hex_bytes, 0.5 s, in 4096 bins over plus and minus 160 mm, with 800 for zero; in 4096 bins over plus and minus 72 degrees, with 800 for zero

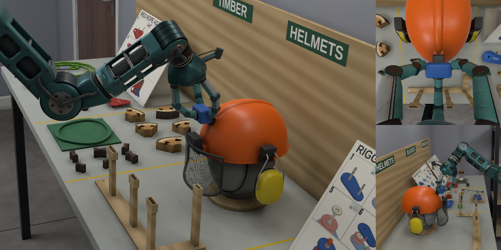R 53 541 1362, 32 94 15, -7 17 -98, 43, tips 0 -36 152, 32 18 152, -13 8 149. Base. Camera 806, 2 39 92, 100 -5 0

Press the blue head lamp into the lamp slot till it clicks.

7E680F694800800800AD08006208BDA269359356798DE935800800800
